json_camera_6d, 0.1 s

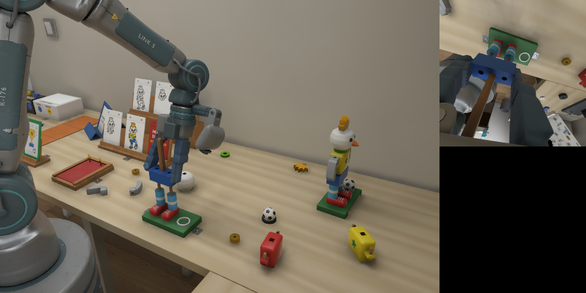R -112 75 862, -15 98 16, 84 21 -49, 70. Camera 1329, -3 -90 -43
{"arm": {"position": [-0.112, 0.075, 0.862], "rotation": [0.514, -0.061, 0.856, 0.844, 0.212, -0.492], "gripper": 0.070}}

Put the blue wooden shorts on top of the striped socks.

{"arm": {"position": [-0.112, 0.077, 0.863], "rotation": [0.515, -0.055, 0.855, 0.844, 0.206, -0.495], "gripper": 0.060}}
